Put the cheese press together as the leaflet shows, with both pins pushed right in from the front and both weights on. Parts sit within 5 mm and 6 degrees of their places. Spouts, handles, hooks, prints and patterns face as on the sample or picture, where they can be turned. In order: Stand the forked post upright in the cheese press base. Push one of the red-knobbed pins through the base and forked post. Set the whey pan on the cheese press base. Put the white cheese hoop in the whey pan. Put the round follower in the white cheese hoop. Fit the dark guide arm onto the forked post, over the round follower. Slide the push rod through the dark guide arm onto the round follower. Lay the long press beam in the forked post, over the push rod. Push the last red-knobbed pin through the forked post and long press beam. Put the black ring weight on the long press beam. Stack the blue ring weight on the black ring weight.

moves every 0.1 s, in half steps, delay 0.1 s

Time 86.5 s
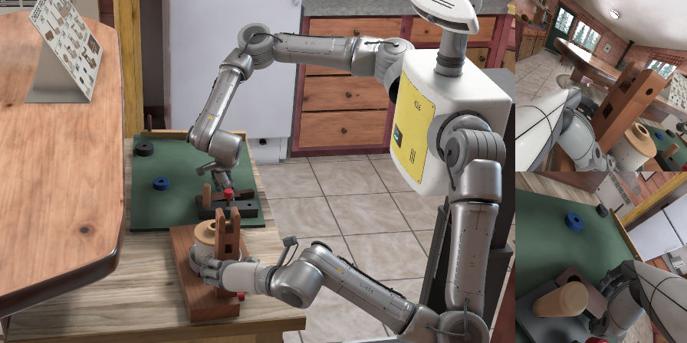C531 R496780685527596500465509593048t513519634i525583635m507583635r489583632e514684730 L500755576479542588597501522072t511493634i525405635m506405635r488404631e621756524

Rt500501500i500498500m500499500r500498500
Rt501504500i500495500m500495500r500494500
Rt501508500i500491500m500492500r500491500
Rt502511500i500489500m500490500r500489500
Rt502510500i500490500m500490500r500494500
Rt500510498i499496499m500499499r500497499
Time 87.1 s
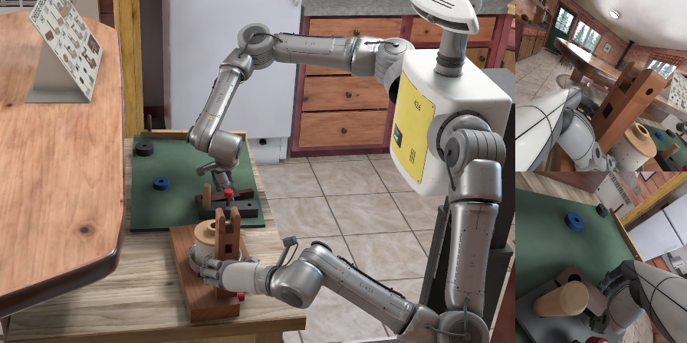C531 R496780685527596500465509593037t514523634i525576636m507576636r489575632e514684730 L500755576479542588597501522072t511493634i525405635m506405635r488404631e621756524

Rt502524493i499491497m500497498r500498499
Rt504536488i498485495m499495497r500497499
R501498502t503530491i499486496r500495498
R501488502t502525493i499485496m500491498
R501470502t502523494m500492498
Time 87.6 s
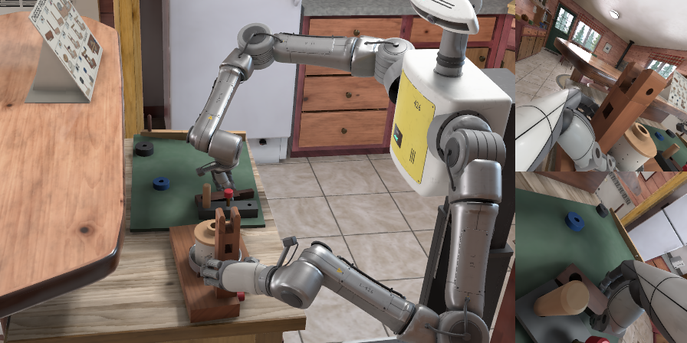C531 R496780685527596500465510593035t514525634i525576635m506576635r489576631e514683730 L500755576479542588597501522072t511493634i525405635m506405635r488404631e621756524

R501442502500504500500t502524494r500496499
R502420499500510500500t502524494i498486497
R501414494500522500500t502528492i498484496m500491498
R500418490499532498500t503531490i498483495m500491497
R497422485499538498500t503534488i499481494m500490496r500495499e499466488
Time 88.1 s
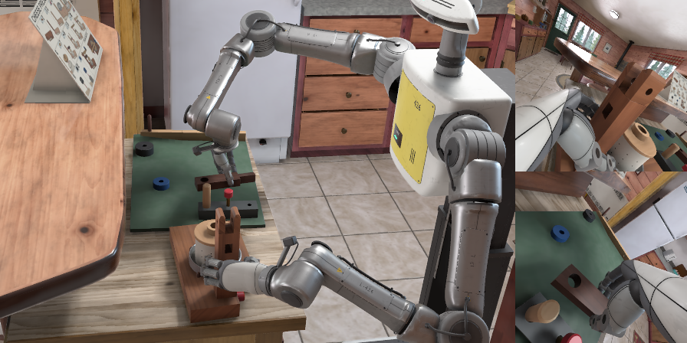C531 R496761683527596496479510597035t514525634i524575636m507576635r489575631e515674732 L500755576479542588597501522072t511493634i525405635m506405635r488404631e621756524

R495428476500540500500t503534488e497456475
R495434466502540499500t503534488e495458466
R496438458502540499500t503534489m499490497e495458459
R493446450499540498500t503534489e494472458
R493454443499540498500t503534488e492486456
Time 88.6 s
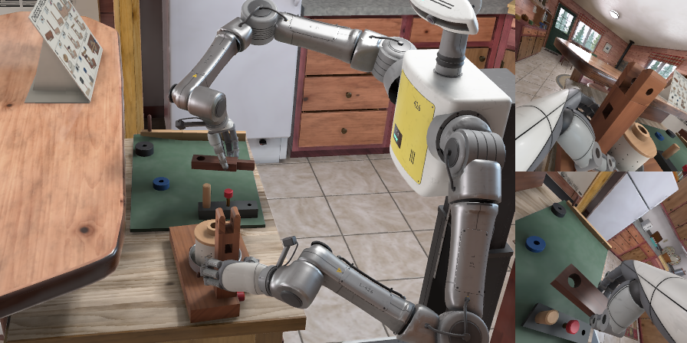C531 R494746675524596488512509599034t514525634i525575635m507576635r489576631e514664727 L500755576479542588597501522072t511493634i525405635m506405635r488404631e621756523

R493466440500540500500t503534488e491488444
R494472435500540500500t503534488e492490442
R494480430500540500500t503534489e491506444
R495486429500540500500t503534488e490516443
R497492428498538501500t503534488
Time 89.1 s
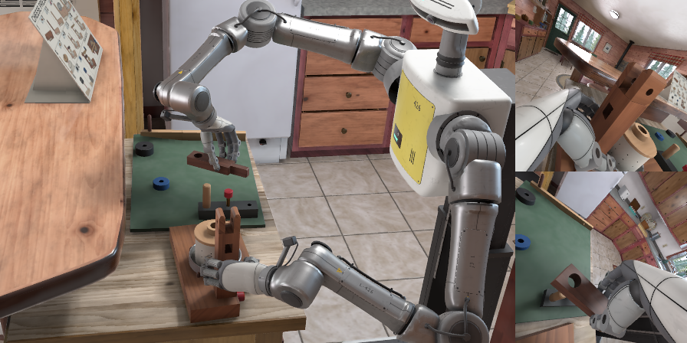C531 R491738657519596480547509588034t514525634i525575635m506576635r489576631e512661714 L500755576479542588597501522072t511493634i525405635m506405635r488404631e621756523

R497494428498538501500t503534488
R498498430498540501500t503534488
R500500428498540501500t503534488
R501502430500540500500t502534488
R502506429500540500500t502534488
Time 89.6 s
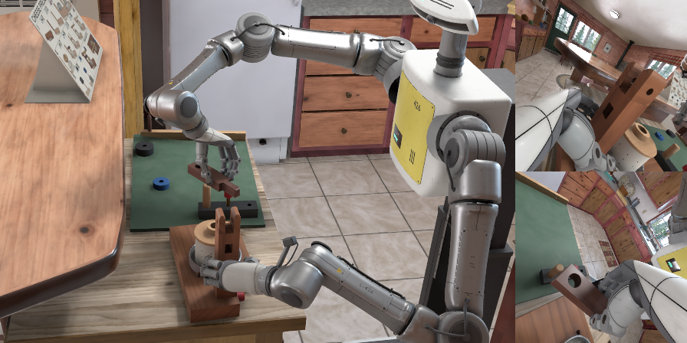C531 R490738637510596475575509565034t514525634i525575635m506576635r489576631e511666700 L500755576479542588597501522072t511493634i525405635m506405635r488404631e621756523

R505508429498540501500t502534488
R505506429498540501500t502534488
R508504430498540501500t502534488
R511504430498536501500t502534488
R513504433498530501500t502534488
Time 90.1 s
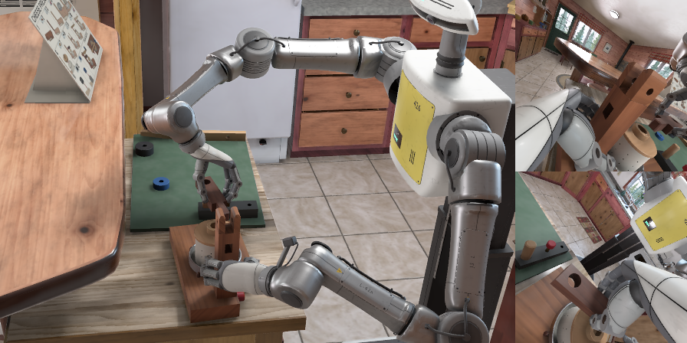C531 R490740617501596474594508534034t514525634i525575635m506576635r489576631e511673689 L500755576479542588597501522072t511493634i525405635m506405635r488404631e621756523

R512504439498522501500t502534488
R511502455498512501500t502534488
R510500473t502534488
R506498491t502534488
Rt502534488
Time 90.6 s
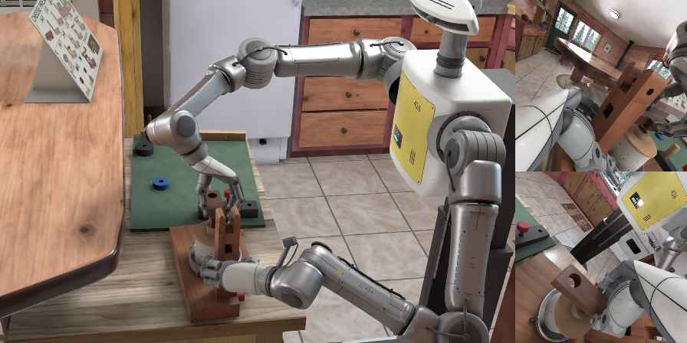C531 R492741604497596474597508521034t514525634i525575635m506576635r489576631e513676680 L500755576479542588597501522072t511493634i525405635m506405635r488404631e621756524

R502496503498500501500t502534488
Rt502534488
R502498503t502534488
Rt502534488
Rt502534488
R502498506t502534488
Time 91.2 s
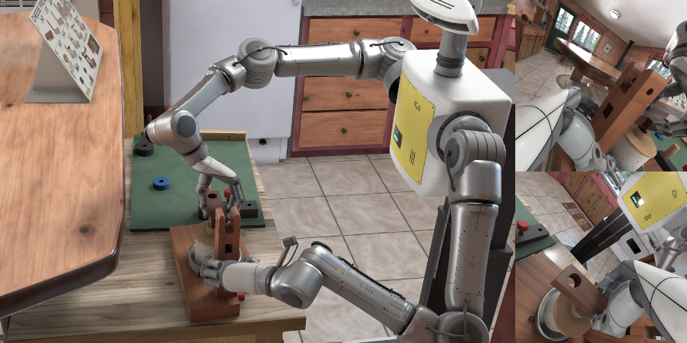C531 R492741604497596473597509521034t514525634i525575635m506576635r489576631e513676680 L500755576479542588597501522072t511493634i525405635m506405635r488404631e621756524

R503500508t502534488
Rt502534488
Rt502534488
Rt502534488
Rt502534488
R503496500t502534488
R505496496t502534488
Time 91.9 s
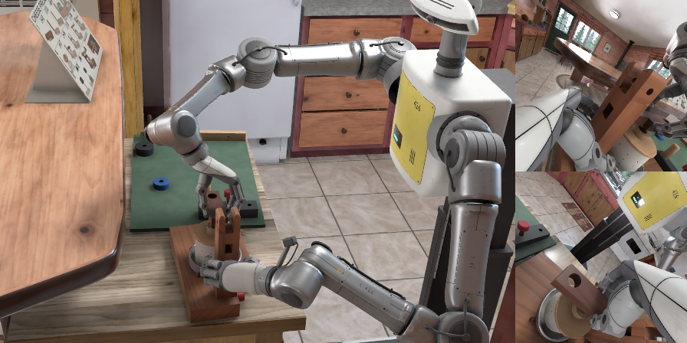C531 R492741605497596473597509521034t514525634i525575635m506576635r489576631e513676681 L500755576479542588597501522072t511493634i525405635m506405635r488404631e621756524

R505496494501498502500t502534488
R507496492t502534488
R505494494t502534488i497480494
R505494494501500502500t501534488
R505496494t501534488
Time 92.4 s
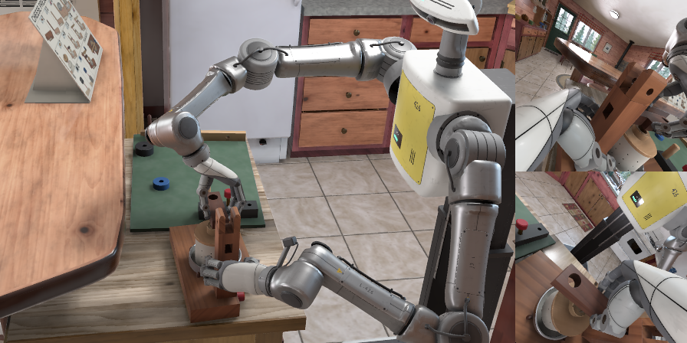C531 R493740602496596474597509522034t514525634i525575635m506576635r489576631e513676678 L500755576479542588597501522072t511493634i525405635m506405635r488404631e621756524

R506498491t501534488
R506498491t501534488
R506498491t501534488
R504496492t501534488
R505496494t501534488
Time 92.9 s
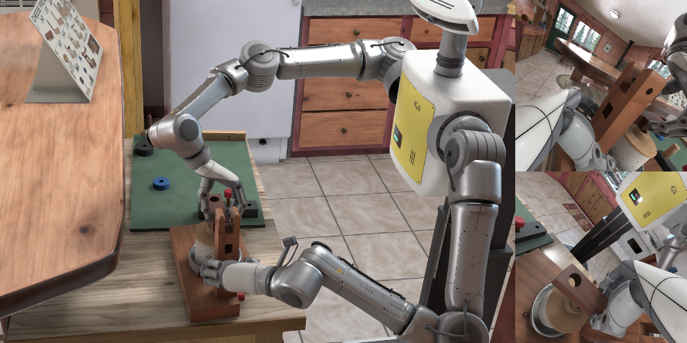C531 R494740600496597474597510522034t514525634i524576635m506576635r489575631e514676675 L500755576479542588597501522072t511493634i525405635m506405635r488404631e621756524

R505498494t501534488
R506498491t501534488
R504496492t501534488
R504496492t501534488
R504498492t500534488
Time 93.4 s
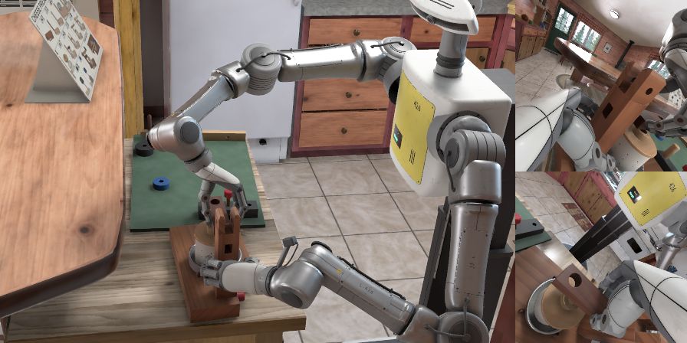C531 R494740597496597474597510522034t514525634i524576635m506576635r489575631e515676672 L500755576479542588597501522072t511493634i525405635m506405635r488404631e621756524

R506498491t500534488
R504498492t500534488
R504496492t500534488
R505496494t500534488
R505498494t500534488
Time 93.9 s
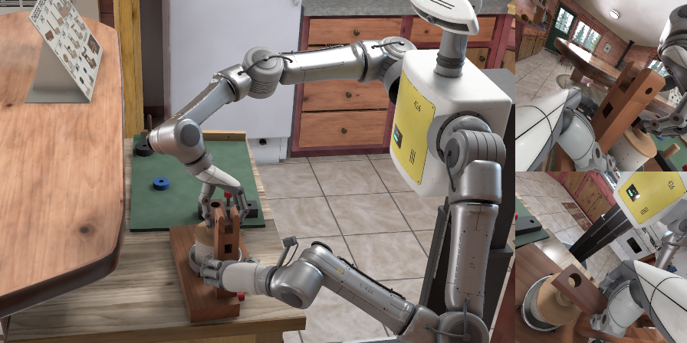C531 R495740593496597474597510522034t514525634i524575635m506576635r489575632e516677668 L500755576479542588597501522072t511493634i525405635m506405635r488404631e621756524

R504498492t500534488
R506498491t500534488
R507496492t500533488
R505496494t500533488
R504498495t499534488
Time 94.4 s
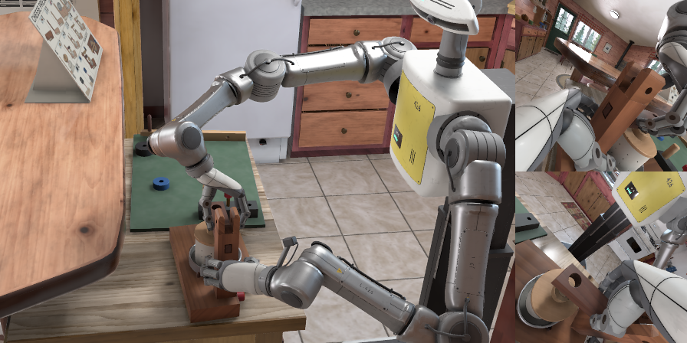C531 R496740591496597474597510522034t514525634i524576635m506576635r489575631e517678666 L500755576479542588597501522072t511493634i525405635m506405635r488404631e621756524

R505498496t499533488
R505496496t499533488
R503496498t499533488
R504498499t499533488i499481494
Rt499533488
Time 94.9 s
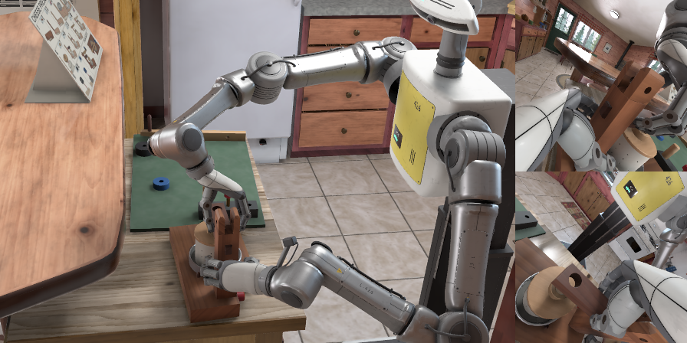C531 R496740589496597474597510522034t514525634i524575635m506576635r489575632e518678663 L500755576479542588597501522072t511493634i525405635m506405635r488404631e621756524

Rt499533488
Rt499533489
Rt499533489
Rt499533489
Rt499533489
R504496502t498533489
Rt498533489
Rt498533489
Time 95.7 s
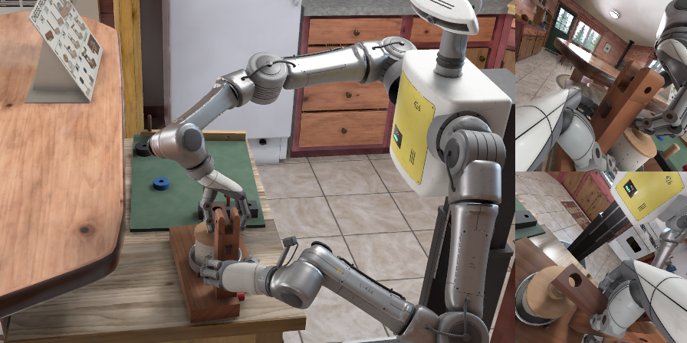C531 R496740589496597474597510522034t514525634i525575635m506576635r489575631e518678663 L500755576479542588597501522072t511493634i525405635m506405635r488404631e621756524

Rt498533489
Rt498533489
R504498502500500500500t498526492i499485496m500492497r500497499
Rt499509498i500495499m500497499r500499500
R504496502t500499500i500501500m500501500r500501500
hold
R505494504i500501500m500501500r500501500
R505488504t500500499i500501500m500501500r500501500
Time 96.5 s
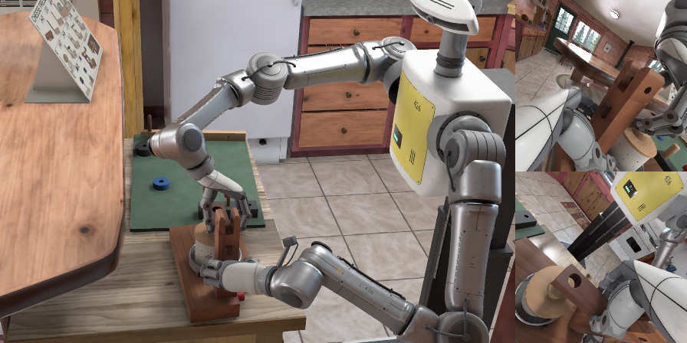C531 R496740589496597475597510522038t514523634i525577635m507577635r489577632e518678663 L500755576479542588597501522072t511493634i525405635m506405635r488404631e621756524

R504478505t500498500i500503500m500503500r500503500
R504470505t499494500i500506500m500506500r500508500
R502464506i500506500m500506500r499509500
R501468512t499496500r499505500
R500474520t500499500
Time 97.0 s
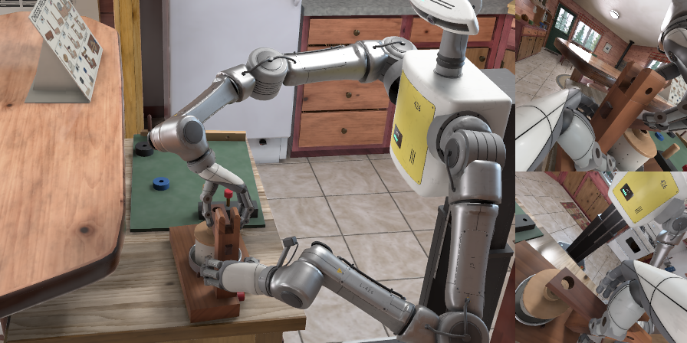C531 R496734589496597474597510522050t513517634i525583636m507583635r489585632e518674664 L500755576479542588597501522072t511493634i525405635m506405635r488404631e621756524

R499484523
R500490520502500499500
R501494512
hold
hold
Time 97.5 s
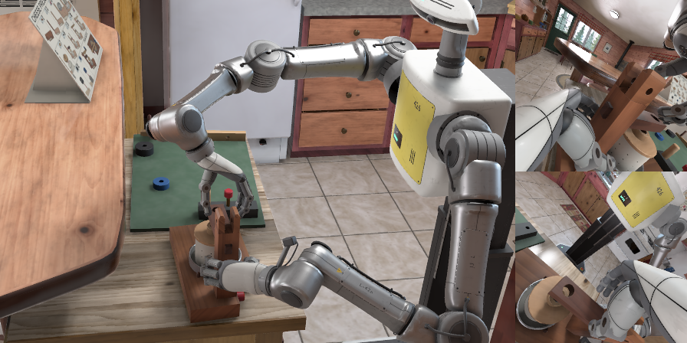C531 R496731592496597475597509522051t513517634i525584636m507584635r488585632e517672667 L500755576479542588597501522072t511493634i525405635m506405635r488404631e621756524

hold
hold
Rt500498501i500504501m500502500r500498499
Rt498489502i500511502m500509501r500484494
Rt497481501i500521501m500519501r500463474
Rt496477499i500521499m500524500r500461454
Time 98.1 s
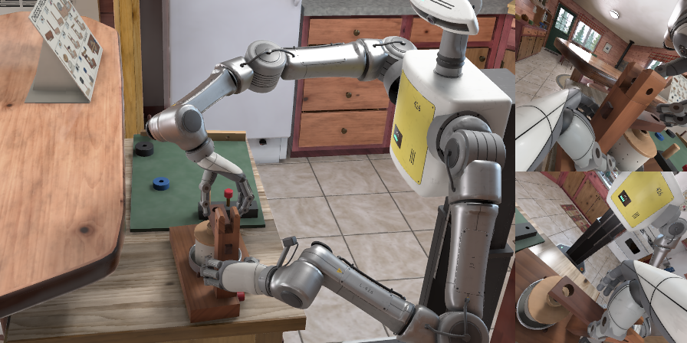C531 R496731592496597475597509522064t512510635i525592637m507589636r488575628e517672667 L500755576479542588597501522072t511493634i525405635m506405635r488404631e621756524

Rt497483497m500520499r503476450
Rt499491498i500508498m500511499r502493470
Rr500499488
Rr500500494
R502498506t501504501i500499500m500498500r500501495
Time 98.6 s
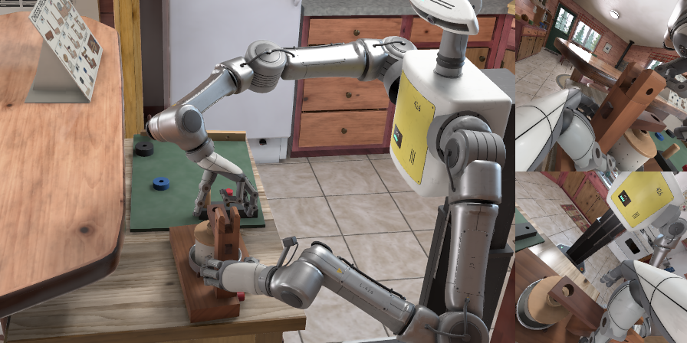C531 R496731592496597475597509522104t509490633i525612635m507613636r490542576e517672667 L500755576479542588597501522072t511493634i525405635m506405635r488404631e621756524

R501496514501502502500t501508501i500495501m500495500
R500492530503504500500t502511501i500492500m500492500e493490518
R494492556504506499500t502511500i500490500m500490500e486482542
R489494580506506498500t502510500i500490500m500489500
R485500598508508497500t502509500i501490500m500489500
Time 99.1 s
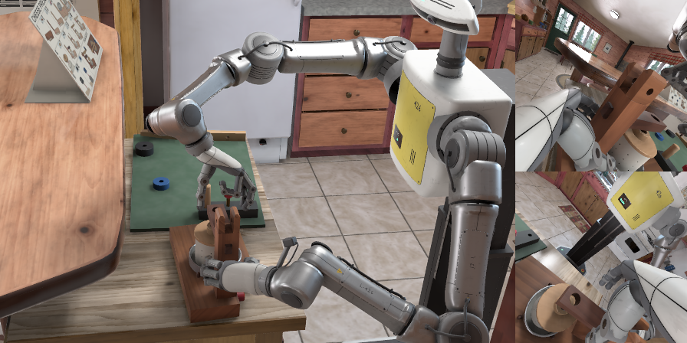C531 R494730600496597478598509519083t511503634i525601636m507603635r490544571e515669673 L500755576479542588597501522072t511493634i525405635m506405635r488404631e621756524

R482506607509510496500t502510500i501489500m500489500
R483512612512510496500t502511500i500490500m500489500
R483516612512510496500t502510500i500490500m500489500
R482520610512510496500t502510500i500490500m500489500
R483524609510510497500t501509500i500489500m500489500
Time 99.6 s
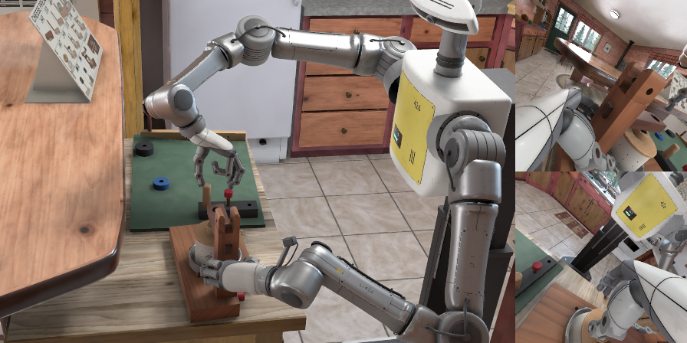C531 R489733631497599488599504510049t513519634i526584636m507584636r490544571e511667700 L500755576479542588597501522072t511493634i525405635m506405635r488404631e621756523

R483530609510510497500t500506499i499496499m500496499r500500499
R482532607512512496500t500498500i500499500m500499500r499500500
R483538602512512496500t500499500i500498500m500498500e502514546
R485542595510510497500t500501500i500499500m500499500r500500501e502514540
R490544577508506497500t501516497i499492499m500493498r500500498
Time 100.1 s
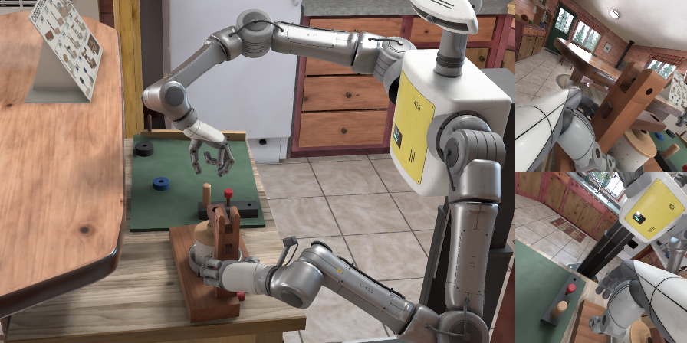C531 R484742656499600497600501501040t514522634i526578636m507578635r489543571e511669714 L500755576479542588597501522072t511493634i525405635m506405635r488404631e621756523

R494544556506504498500t500501500i500499500m500499500r501500500
R496534532t499500500i500499500m500499500
R499524513t499494501m500502501r500500501
R501510504i500501500
hold
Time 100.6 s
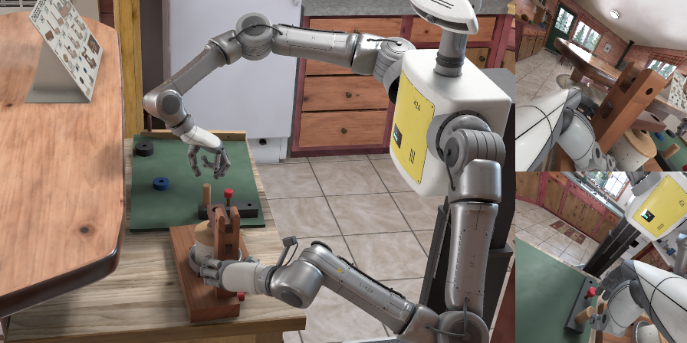C531 R483751666500600500600500499033t515526634i525575635m507576635r489543571e512673720 L500755576479542588597501522072t511493634i525405635m506405635r488404631e621756523

hold
R503498500
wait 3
R502498499
hold
hold
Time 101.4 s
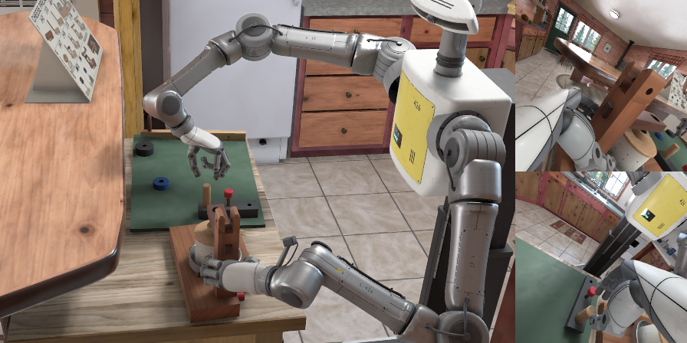C531 R482751666500600500600500499034t515526634i525576635m507576635r489543571e512673720 L500755576479542588597501522072t511493634i525405635m506405635r488404631e621756524

hold
R502510503
R502524503
R502538503
R501546502
R501540502
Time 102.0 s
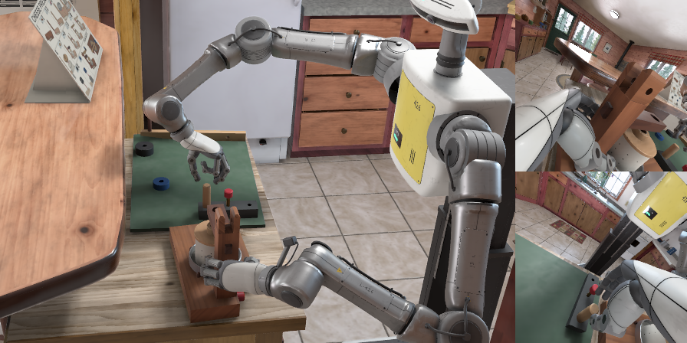C531 R482757666500600500600500499034t515526634i525576635m507576635r489543571e511678719 L500755576479542588597501522072t511493634i525405635m506405635r488404631e621756523

R504526502
R502510503
hold
hold
R503498500
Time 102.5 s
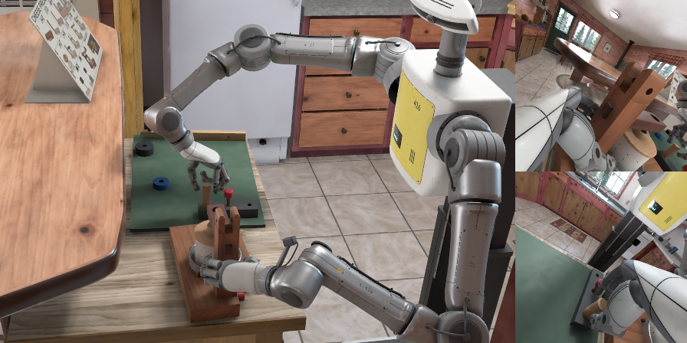C531 R482762666500600500600500499034t515526634i525576635m507576635r489543571e511680718 L500755576479542588597501522072t511493634i525405635m506405635r488404631e621756523

Ri500499500m500499500
Rt501504501i500495500m500495500
Rt501507501i500492500m500492500
Rt502510500i500490500m500489500
Rt500503500i500499500m500499500
Rt501513496i499494498m500494497r500500498
Rt502524491i499489496m500489495r500500497
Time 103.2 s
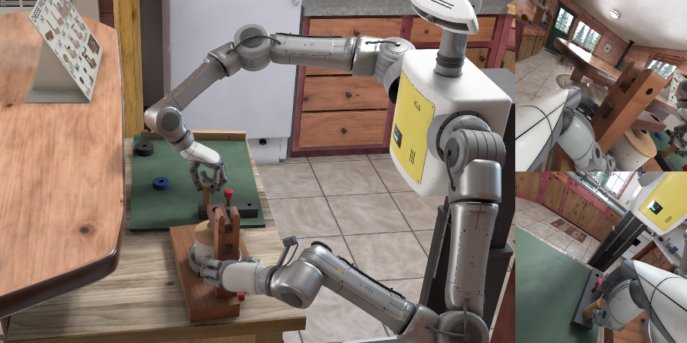C531 R482762666500600500600500499018t516533634i525567635m507567636r489543571e511680718 L500755576479542588597501522072t511493634i525405635m506405635r488404631e621756523

Rt503532487i498484495m499484493r500500497
R501496502t503528488m499483493r500500497
R501486502t501521492i498492497m499487494r500500497
R503470500t501518493i499493497m500488495r500500497
R504450499t501518493r500501497
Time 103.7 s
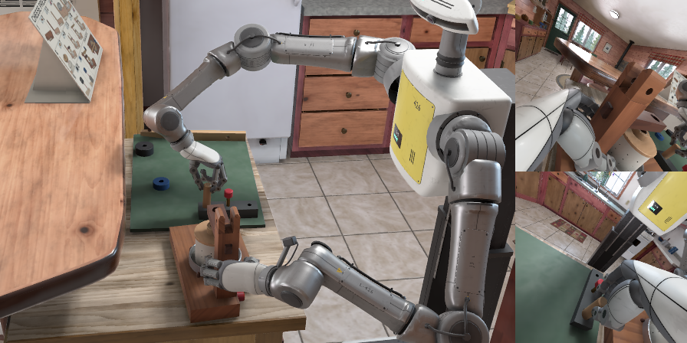C531 R482761666500600500600500499012t516537633i525564634m506568635r489544566e511679719 L500755576479542588597501522072t511493634i525405635m506405635r488404631e621756523

R504432492500502500500t501518493r500501497
R508420470500504500500t501518493i498493498r500501497
R511416447500508500500t501518493r500501497
R515418429500510500500t501518493
R515422419502512499500t501518493r500501498
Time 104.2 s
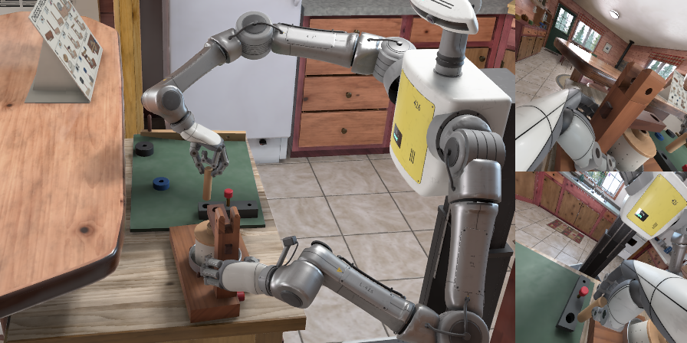C531 R483744660499600500600501496013t516537633i525564634m506568635r489545562e511671717 L500755576479542588597501522072t511493634i525405635m506405635r488404631e621756523

R516426414500512500500t501518493r500501499e498470440
R516430414500512500500t501520493i499492497m500487495e500472436
R517432411497512500500t501520493r500501500e500480433
R518436410497512500500t501523491i499490496m500485493e502484429
R519440407500512500500t501526489i498489496m499484493
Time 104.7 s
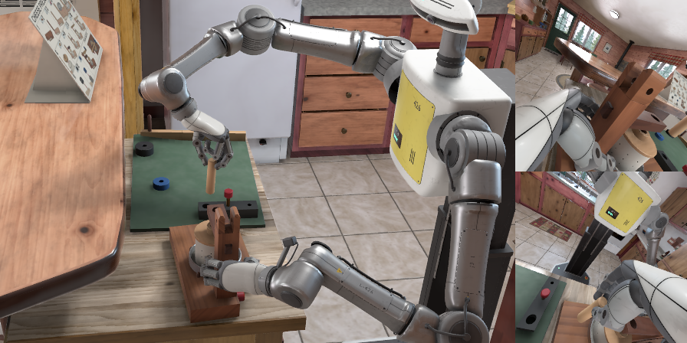C531 R487723635500600500599500484013t516537633i525564634m507568635r489546560e512661700 L500755576479542588597501522072t511493634i525405635m506405635r488404631e621756523

R517442405500512500500t502528488i498488496m499483492
R518452410498512501500t502528488
R517464418498510501500t502527488
R513482436498506501500t501527489i497489496
R510496453498504501500t501526489i497490496
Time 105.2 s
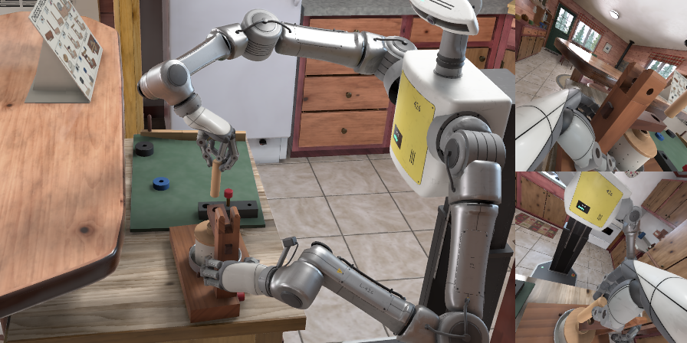C531 R491712613500600501597500475012t517537633i526563634m507568635r489547560e514659684 L500755576479542588597501522072t511493634i525405635m506405635r488404631e621756523

R507510475t501525490m499484493
R504516492t500518493i499493497m499487494
R504512502t500515495i499495498m500489495
Rt499515495
Rt500516494i499494498
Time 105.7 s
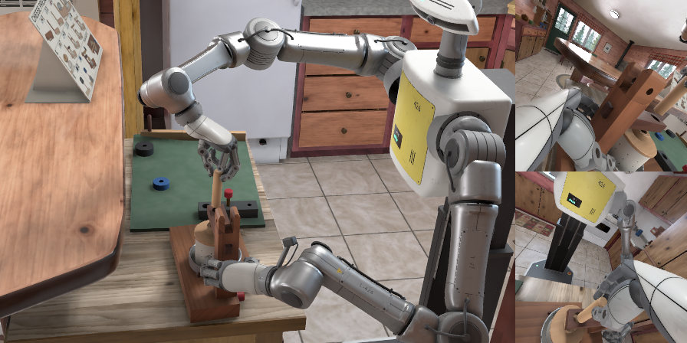C531 R492714605500600501596500473013t516537633i525564634m506568635r489547560e515661677 L500755576479542588597501522072t511493634i525405635m506405635r488404631e621756524

Rt500518494m499488495
Rt500518494
Rt500518494i499493498
R502498506t500518494
Rt500518494
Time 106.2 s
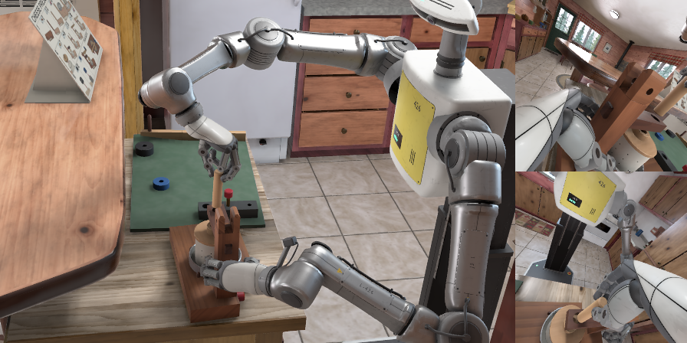C531 R492714605500600500596500473013t516537633i526564634m506567635r489547560e515661677 L500755576479542588597501522072t511493634i525405635m506405635r488404631e621756523

Rt500518493
R504498505t500518494
Rt499518494
Rt499517494
R502500503499500498500t499517494
R501504502498500497500t499517494i498494498
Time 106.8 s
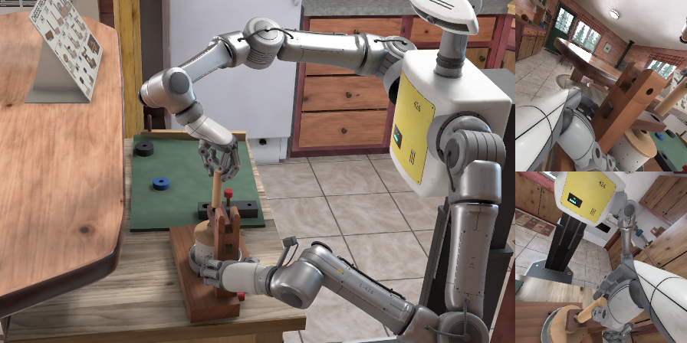C531 R492714606500600500596500473013t516537633i526563634m506567635r489547560e515661678 L500755576479542588597501522072t511493634i525405635m506405635r488404631e621756523

R503508500499500496500t499517494
R503508500499500496500t499517494
R504508502499500496500t499517494
R504510502t499517494
R502510503t499517494
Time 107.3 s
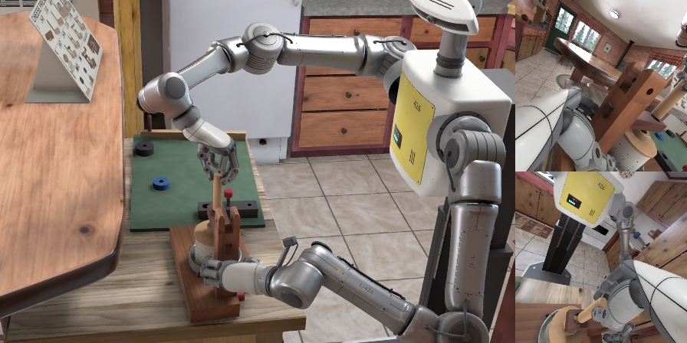C531 R492716605504600500596496473013t516537633i525564635m506567635r489547560e515664677 L500755576479542588597501522072t511493634i525405635m506405635r488404631e621756523

R502510503t499517494
R504510505t499517494
R502512503t499520493i499492497m500487494
R501498502t500525490i498489496m500484493
Rt500525490
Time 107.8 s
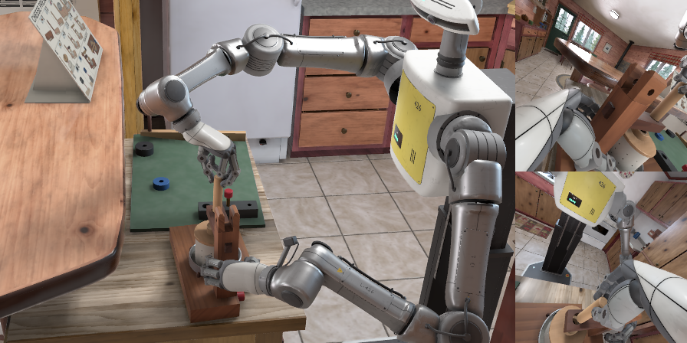C531 R492718605504600499596496473012t516537633i525563634m506567635r489547560e515665676 L500755576479542588597501522072t511493634i525405635m506405635r488404631e621756524

Rt500525490
Rt500525490
Rt500525490
Rt500525490
R504496505t498519493i499493497m500487494r500500499
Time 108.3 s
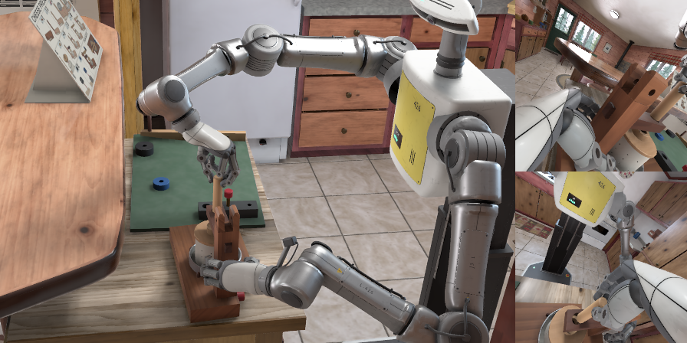C531 R492718605504600499596496473012t516537633i525563634m507567635r489547560e515665676 L500755576479542588597501522072t511493634i525405635m506405635r488404631e621756523

R504492505t498516494i499495498m500489495
R504488502t498516494
R504488502t498516494
R505490504t498517494r500500501
R504494505t498518494
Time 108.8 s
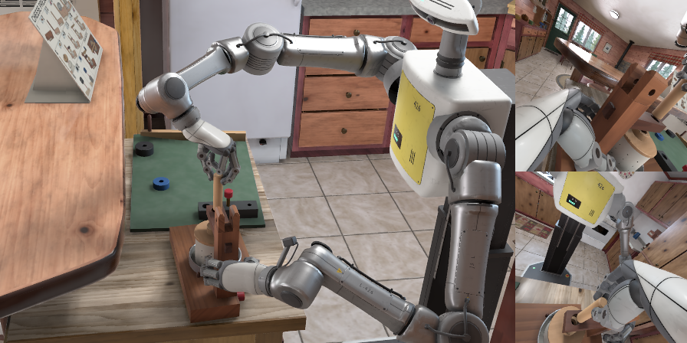C531 R492716605504600499596496473013t516536633i525563634m507567635r489547559e515664676 L500755576479542588597501522072t511493634i525405635m506405635r488404631e621756523

Rt498518494i499494498m499488495
R502498503t498518494
Rt498518494
Rt498518494
R503502500496500501500t498518494
R503506500t498518494
